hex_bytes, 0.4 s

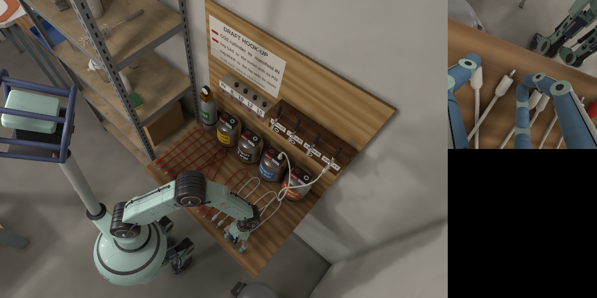R 39 1408 289, -31 93 -19, -62 -5 78, 42, tips 0 -68 147, 9 5 147, -8 5 146. Base. Camera 1444, 0 87 49, 100 0 0

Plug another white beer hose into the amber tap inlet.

71679674C74CA2890CB3C800800800800800800800800800800800800
